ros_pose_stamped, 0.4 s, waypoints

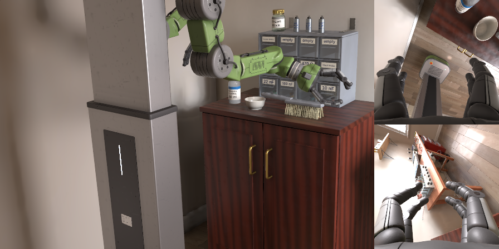R 409 -420 973, 30 -85 -42, -40 29 -87, 46, tips 18 -35 147, 18 26 147, -18 26 147, -18 -26 147. L 491 222 1018, 1 -1 -100, 44 -90 1, 126, tips 18 74 147, 18 -74 147, -18 -74 147, -18 74 147. Camera -1045 -1058 1349, 71 64 -29, 66 -75 -5
right_pose: {position: {x: 0.4093, y: -0.4197, z: 0.9733}, orientation: {x: -0.260, y: 0.803, z: -0.536, w: 0.013}}
right_gripper: {position: 0.0456}
right_thumb: {thumb_x: 0.0184, thumb_y: -0.0354, thumb_z: 0.1468}
right_index: {index_x: 0.0184, index_y: 0.0261, index_z: 0.1469}
right_middle: {middle_x: -0.0184, middle_y: 0.0261, middle_z: 0.1469}
right_ring: {ring_x: -0.0184, ring_y: -0.0261, ring_z: 0.1469}
left_pose: {position: {x: 0.4911, y: 0.2216, z: 1.0178}, orientation: {x: 0.974, y: 0.226, z: 0.002, w: 0.004}}
left_gripper: {position: 0.1261}
left_thumb: {thumb_x: 0.0184, thumb_y: 0.0740, thumb_z: 0.1466}
left_index: {index_x: 0.0184, index_y: -0.0741, index_z: 0.1465}
left_middle: {middle_x: -0.0184, middle_y: -0.0741, middle_z: 0.1465}
left_ring: {ring_x: -0.0184, ring_y: 0.0741, ring_z: 0.1465}

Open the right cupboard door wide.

right_pose: {position: {x: 0.4851, y: -0.3633, z: 1.0074}, orientation: {x: -0.410, y: 0.631, z: -0.647, w: 0.121}}
right_gripper: {position: 0.0101}
right_thumb: {thumb_x: 0.0184, thumb_y: -0.0153, thumb_z: 0.1428}
right_index: {index_x: 0.0184, index_y: 0.0039, index_z: 0.1399}
right_middle: {middle_x: -0.0184, middle_y: 0.0039, middle_z: 0.1399}
right_ring: {ring_x: -0.0184, ring_y: -0.0038, ring_z: 0.1399}
left_pose: {position: {x: 0.4529, y: 0.2746, z: 1.0097}, orientation: {x: 0.957, y: 0.290, z: 0.000, w: 0.003}}
